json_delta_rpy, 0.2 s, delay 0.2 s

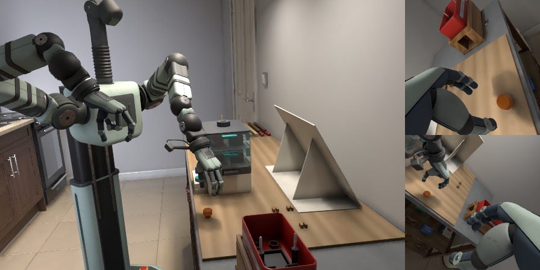R 475 -296 295, 1 0 -100, 87 49 0, 49, tips 13 8 104, 20 70 105, 6 70 105, -9 33 55. L 583 -72 97, -1 1 -100, -95 31 1, 53, tips 13 -7 105, 20 -72 106, 5 -72 105, -8 -34 56. Base. Camera 1087 -754 462, -59 78 -23, 80 59 -6

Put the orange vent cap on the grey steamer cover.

{"left": {"position": {"x": 0.5, "y": -1.1, "z": -2.5}}}
